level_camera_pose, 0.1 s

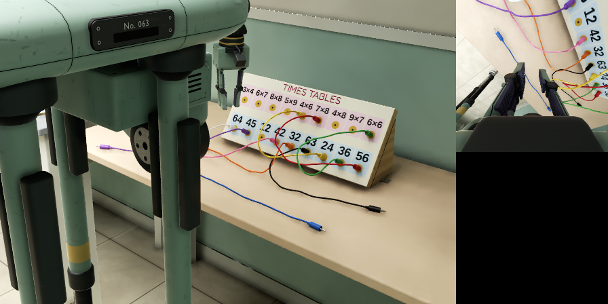R 17 428 1313, 0 100 1, 96 0 29, 26. Base. Camera 636, 1 40 92, 100 -3 0
R504607578500600501596500529026 B500500500

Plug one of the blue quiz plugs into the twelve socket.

R490609580497600506590500544026
